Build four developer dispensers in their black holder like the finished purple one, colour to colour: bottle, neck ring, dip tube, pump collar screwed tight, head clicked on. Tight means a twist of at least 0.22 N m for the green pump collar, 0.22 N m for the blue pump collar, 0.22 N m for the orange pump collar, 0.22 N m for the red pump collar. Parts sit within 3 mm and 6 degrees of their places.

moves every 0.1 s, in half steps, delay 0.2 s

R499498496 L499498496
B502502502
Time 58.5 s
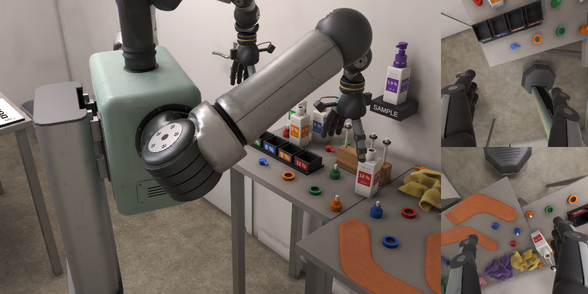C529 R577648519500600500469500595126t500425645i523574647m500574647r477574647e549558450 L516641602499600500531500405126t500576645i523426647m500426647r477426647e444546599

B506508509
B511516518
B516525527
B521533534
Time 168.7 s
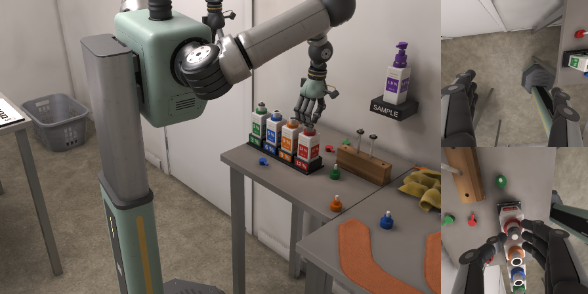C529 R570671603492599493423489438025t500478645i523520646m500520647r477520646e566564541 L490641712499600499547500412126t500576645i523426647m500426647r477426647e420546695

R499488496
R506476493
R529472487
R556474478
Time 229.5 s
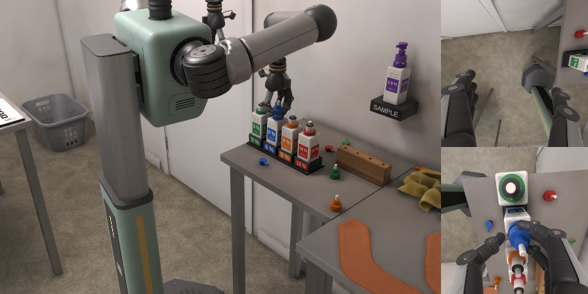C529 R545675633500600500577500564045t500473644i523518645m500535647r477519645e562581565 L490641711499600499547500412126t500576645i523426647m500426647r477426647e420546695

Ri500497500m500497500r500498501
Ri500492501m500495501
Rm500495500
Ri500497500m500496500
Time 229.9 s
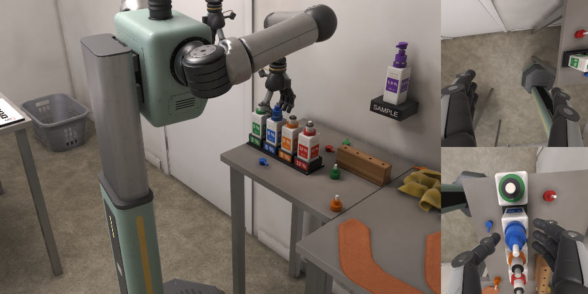C529 R545675633500600500577500564056t500466645i523538646m500539646r477537646e562581565 L490641712499600499547500412126t500576645i523426647m500426647r477426647e420546695

Ri500499500m500497500
R499496496
R499484496e494476500
R500466496500498500500t500501500i500499500m500499500r500499500e489454498
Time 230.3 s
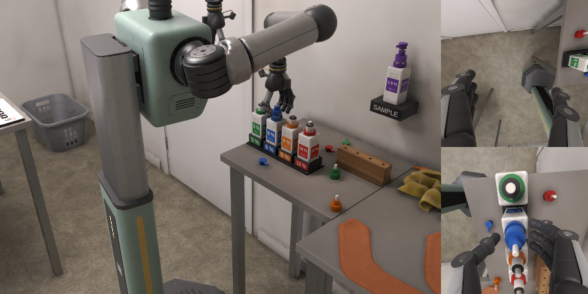C529 R545675633500600500577500564051t500466645i523533647m500534647r477533647e562581565 L490641712499600499547500412126t500576645i523426647m500426647r477426647e420546695

R504440483500488500500t500503500i500498500m500499500r500498500e495446481
R510424466500474500500t500501500i500499500r500499500e496430463
R521430438500450500500m500499500e500422438
R531450413500430500500e510440419
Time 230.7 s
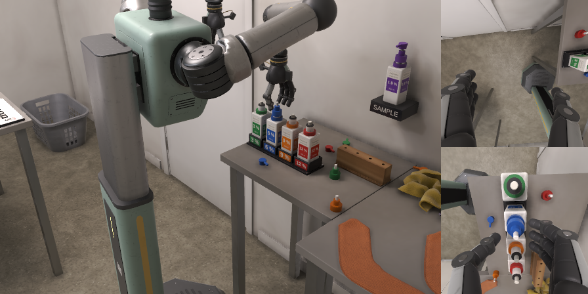C529 R546665631500600500573500569048t500467645i523532647m500533647r477532647e561573563 L490641712499600499547500412126t500576645i523426647m500426647r477426647e420546695

R537470400500420500500e516460408
R538488398501416502500e514472409
R540500397498412501500
R540504397500412500500
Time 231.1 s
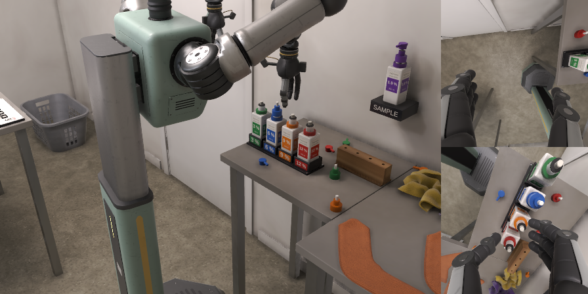C529 R552656612501600500528499596048t500467645i523532647m500532647r477532647e563559545 L490641711499600499547500412126t500576645i523426647m500426647r477426647e420546695

R537512400500414500500e513510407
R538524398499414498500e509516413
R535538403499418498500e505518423
R535546407500422500500e504526428
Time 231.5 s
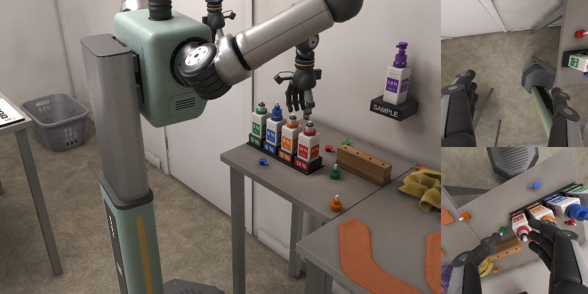C529 R561658590500600501463499593048t500467645i523532647m500532647r477532647e565557523 L490641712499600499547500412126t500576645i523426647m500426647r477426647e420546695

R533556412500426500500e509544428
R532566415499428498500e513566428
R529568420499432498500e508566437
R529568420499432498500e501566435
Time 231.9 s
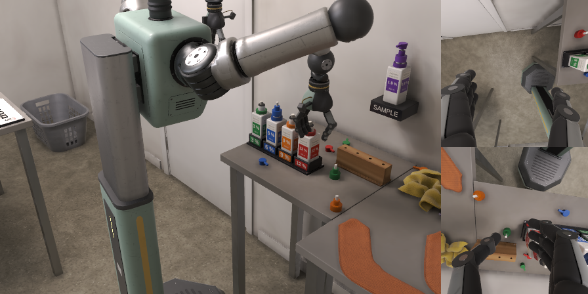C529 R569670571500600501418499557048t500467645i523532647m500532647r477532647e566564505 L490641711499600499547500412126t500576645i523426647m500426647r477426647e420546695

R529568420499432498500e495572431
R530566422499432498500e489570433
R528564423499434498500e484564442
R525556432500442500500e482554449
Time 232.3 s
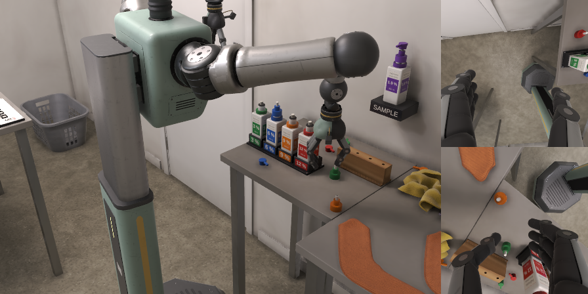C529 R575685553500600500400500510048t500467645i523532647m500532647r477532647e567579490 L490641711499600499547500412126t500576645i523426647m500426647r477426647e420546695

R518544448500456500500e484542459
R511526468499472498500e491526482
R503512486499484498500e497510493
hold
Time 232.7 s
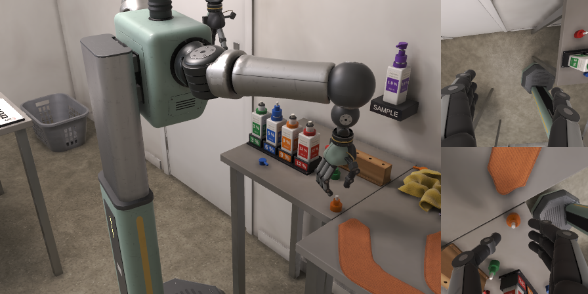C529 R580696540499600500404499472048t500467645i523532647m500532647r477532647e563591478 L490641711499600500547500412126t500576645i523426647m500426647r477426647e420546695

R498498501
hold
hold
hold
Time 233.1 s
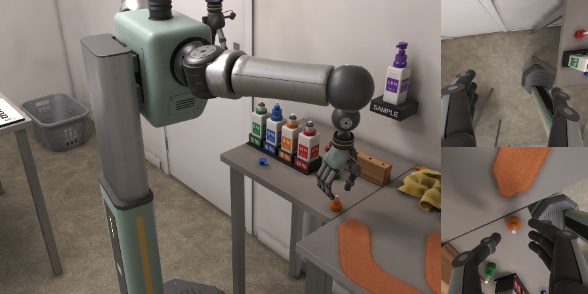C529 R581697539500600500405500468048t500467645i523532647m500532647r477532647e562592477 L490641711499600499547500412126t500576645i523426647m500426647r477426647e420546695

R498498501
R499498503
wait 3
R497512499
R497530499
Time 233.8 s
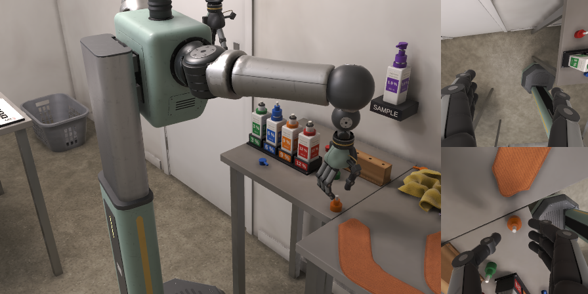C529 R581697540500600500405500468048t500467645i523532647m500532647r477532647e562592477 L490641711499600499547500412126t500576645i523426647m500426647r477426647e420546695

R500550500
R500564500t500502500i500498500m500498500r500498500e509538513 Le506500500
R498554501t500505500i500495500m500495500r500495500e506534510
R497534499i500495500m500491500r500491500e504524509
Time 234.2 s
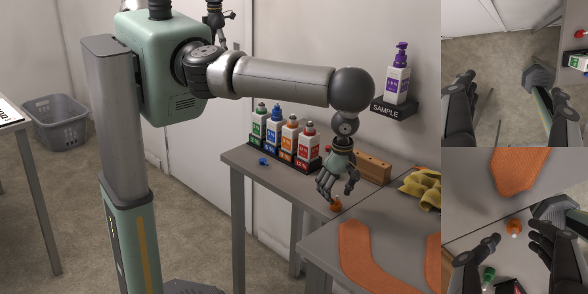C529 R581704540500600500405500468048t500467645i523532647m500532647r477532647e564595479 L490641711499600500547500412126t500576645i523426647m500426647r477426647e420546695

R499512498t500505500i500495500m500495500r500495500e502510506
Rt500505500i500495500m500495500r500495500e501504502
Rt500505500i500495500m500496500r500496500
Rt500504499i500498499m500498499r500498499
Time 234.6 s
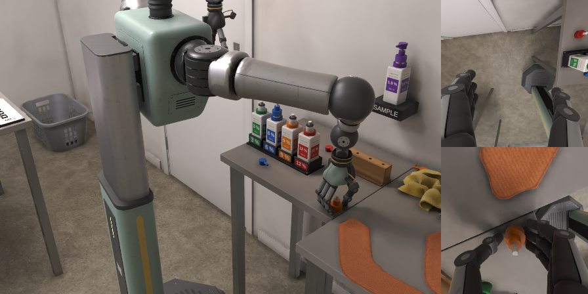C529 R581712540500600500405500468037t500471645i523527647m500526647r477526647e564600480 L491641711499600500547500412126t500576645i523426647m500426647r477426647e420546696

Rt500511496i500495498m500494498r500495498
Rt500518494i500492498m500489497r500492498
Rt500519493i500492498m500487497r500491498
Rt500517494i500492498m500484496r500492498
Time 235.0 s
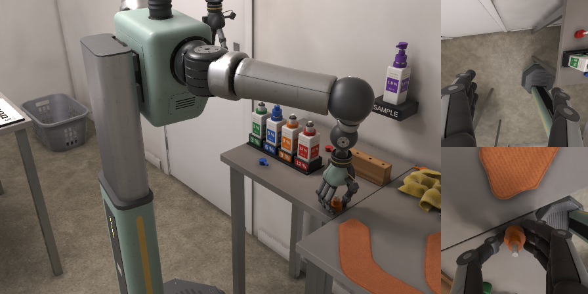C529 R581712540500600500405500468032t500475644i523523646m500525647r477522646e564600480 L490641711499600499547500412126t500576645i523426647m500426647r477426647e420546696

R497492499m500480495
R497484499t500510497i500498500m500484496r500497500
R498470501t500507499i500502501m500486497r500500501
R499460498t500504499i500504501m500487497r500502501
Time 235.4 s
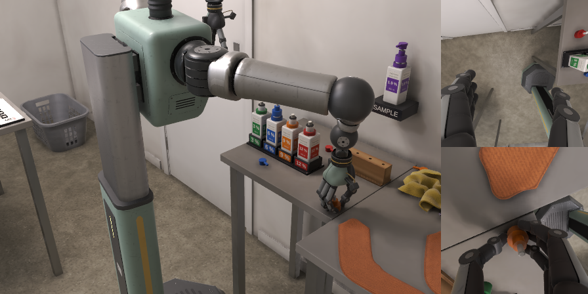C529 R581712540500600500405500468030t500480643i523514644m500528648r477514644e564600480 L490641711499600499547500412126t500576645i523426647m500426647r477426647e420546696

R499466498t500502500i500505502m500489498r500504501
R497478499t500501500m500490498r500505501
R497488499t500500501i500504501m500491498
hold
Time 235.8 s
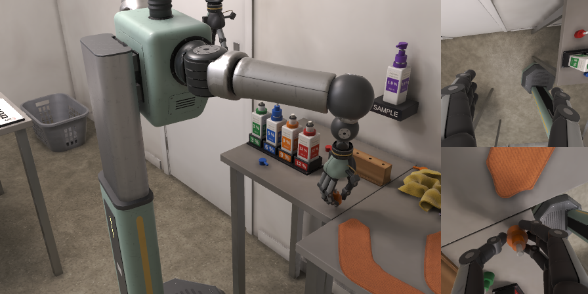C529 R581705540500600500405500468031t500479644i523517645m500528648r477516645e563597478 L490641711499600499547500412126t500576645i523426647m500426647r477426647e420546696

R500498500t500501500
Rt500501499m500494498
R498496501i500501501m500495499r500501501
R495490508500490500500
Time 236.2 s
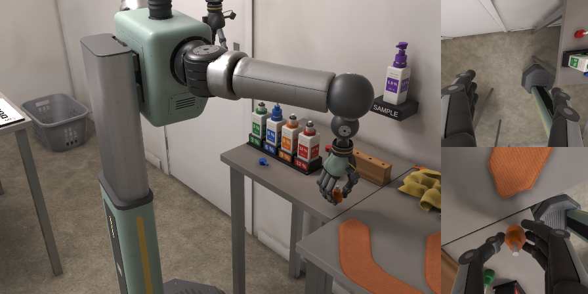C529 R581704540500600500405500468032t500475646i523520646m500525647r477519646e563597478 L490641711499600499547500412126t500576645i523426647m500426647r477426647e420546696

R490480523500478500500t500505499i500499500m500494499r500499500
R485462544500458500500t500508498i500497499m500492498r500497499e518478536
R479446564500438500500t500509498e524466546
R475438574500428500500t500508498e526462561
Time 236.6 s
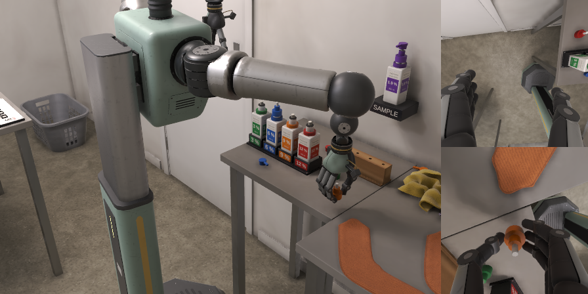C529 R580702542500600500408500460032t500474645i523521647m500525647r477520647e564596479 L490641711499600500547500412126t500576645i523426647m500426647r477426647e420546696

R473434581500422500500t500506498m500493498
R473434579500422500500t500503499i500501500r500501500
R474432578500422500500t500502499m500493498e516452575
R474434578500422500500i500502501m500494499r500502501e509434580
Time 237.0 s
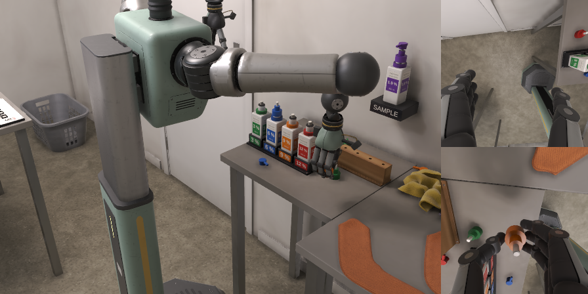C529 R575689558500600500440500420031t500476645i523519646m500525647r477518646e569588491 L490641711499600499547500412126t500576645i523426647m500426647r477426647e420546695

R474434578500422500500m500493498e503432580
R474434578500422500500t500506498i500499500m500492498r500499500e498444574
R473438581500420500500t500507498m500491498e495454577
R474450583500418500500e492462580
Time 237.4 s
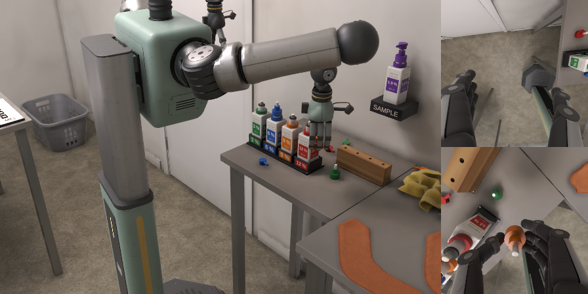C529 R570674576500600500496500400032t500475645i523520646m500525647r477519646e571575508 L490641711499600500547500412126t500576645i523426647m500426647r477426647e420546695

R471460586501414502500e488466586
R470476589503414501500e484474587
R470492584502416499500t500506499m500492499
R473506579500418500500t500505499
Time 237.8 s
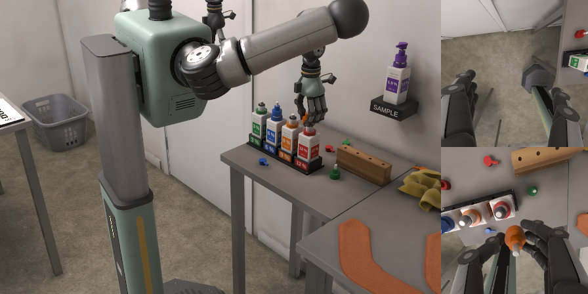C529 R565663595500600499556500417031t500476645i523519646m500525647r477518646e569566526 L490641711499600500547500412126t500576645i523426647m500426647r477426647e420546695

R476512571500426500500m500493498
R481512550502446499500t500503499i500501500r500501500
R487510528502468499500t500502499m500493498
R494506511503484501500i500502500m500494498r500502500
